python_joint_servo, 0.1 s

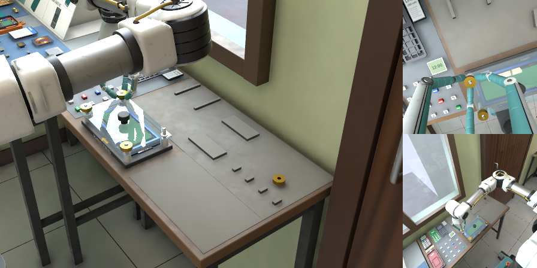R joints 103 3 -96 105 94 -83 -125, 471 177 57, 0 0 -100, -69 -72 0, 22, tips 0 -17 199, 16 8 199, -15 9 199. Torso joints 264. Base. Camera 42 -926 782, 42 69 -59, 86 -51 1
arm.servo_j([1.792, 0.050, -1.668, 1.827, 1.646, -1.455, -2.181])
arm.gripper.move(0.022)
arm.move_thumb(0.000, -0.017, 0.199)
arm.move_index(0.016, 0.008, 0.199)
arm.move_middle(-0.015, 0.009, 0.199)
torso.move(0.264)
base.move(0.000, 0.000, 0.000)

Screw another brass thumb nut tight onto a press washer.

arm.servo_j([1.807, 0.048, -1.685, 1.826, 1.657, -1.437, -1.476])
arm.gripper.move(0.007)
arm.move_thumb(0.000, -0.010, 0.197)
arm.move_index(0.007, 0.005, 0.196)
arm.move_middle(-0.007, 0.003, 0.196)
torso.move(0.265)
